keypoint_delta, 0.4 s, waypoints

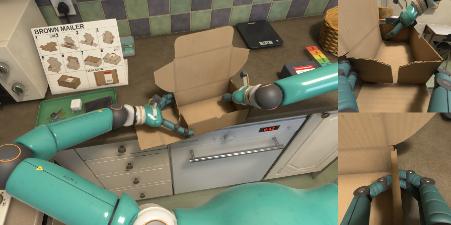R 207 640 580, -19 70 69, 96 -1 28, 6, tips 0 -11 145, 12 12 146, -12 12 145. L 17 623 483, 89 35 28, 30 1 -95, 126, tips 0 85 139, 12 -86 139, -12 -81 142. Base. Camera 1617, -4 79 62, 100 5 0

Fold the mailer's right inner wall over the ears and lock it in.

R504507499499495506488495503t500502499i500493497m500495499 L500500501500501499501501499t500480508i500513505m500516506 B500500500
